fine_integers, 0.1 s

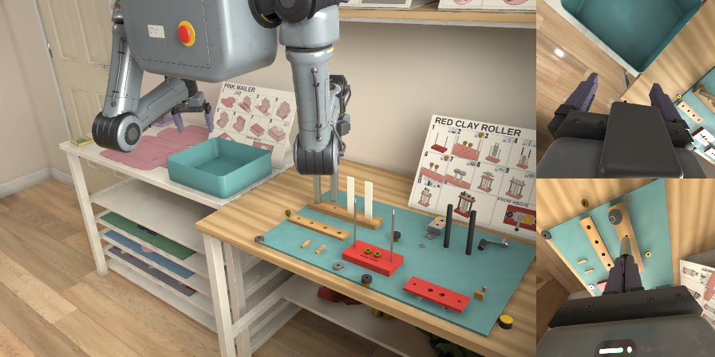R 406 -53 207, 0 0 -100, 99 -15 0, 8. L 256 383 267, 24 12 -96, 49 -87 2, 94. Base. Camera -712 -811 783, 66 61 -43, 65 -76 -7
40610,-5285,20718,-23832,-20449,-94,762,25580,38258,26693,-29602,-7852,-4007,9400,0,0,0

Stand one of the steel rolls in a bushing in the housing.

37314,-7991,21537,-23461,-20866,-69,0,25528,38221,26667,-29602,-7854,-4001,9400,-3,13,-4
